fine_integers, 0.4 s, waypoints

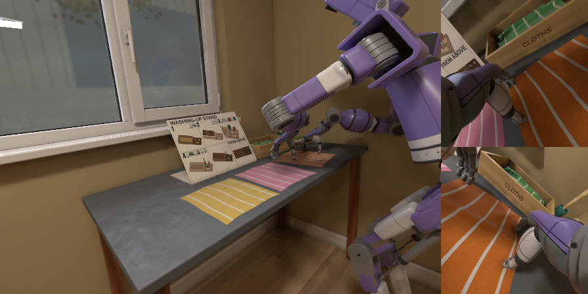R 443 -127 15, 1 0 -100, 99 16 1, 70, tips 15 4 124, 21 88 126, 4 90 125, -12 84 122. L 467 79 21, -10 -2 -99, -98 -15 10, 77, tips 15 -1 124, 21 -92 126, 3 -93 125, -12 -93 122. Base. Camera -180 970 329, 78 -59 -21, -61 -79 -8
44315,-12673,1460,20382,23845,153,6996,1485,389,12414,2059,8790,12575,359,8981,12483,-1224,8380,12189,46670,7922,2115,23223,-19919,-993,7679,1506,-89,12437,2101,-9216,12558,316,-9319,12543,-1242,-9258,12186,0,0,0

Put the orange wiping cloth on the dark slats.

44248,-12722,1232,20405,23847,110,6709,1490,556,12435,2064,8734,12574,366,8695,12503,-1227,8360,12188,44942,7306,3941,23474,-20119,-638,7674,1513,-81,12439,2099,-9227,12557,397,-9314,12539,-1238,-9275,12185,3,0,-1
